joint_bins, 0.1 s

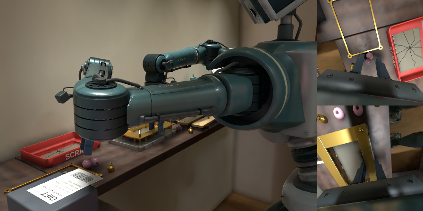R joints 99 -2 -94 87 -81 86 -3, 384 104 901, 0 0 -100, -100 -3 0, 25. L joints 89 73 -83 117 80 -99 -75, 412 367 907, 11 19 -98, 89 -46 0, 34. Torso joints 301. Base. Camera -194 821 1191, 60 -76 -23, -79 -62 -2

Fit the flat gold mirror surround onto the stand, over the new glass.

127 128 127 128 127 127 128 0 128 128 128 128 128 128 128 79 128 128 128 128
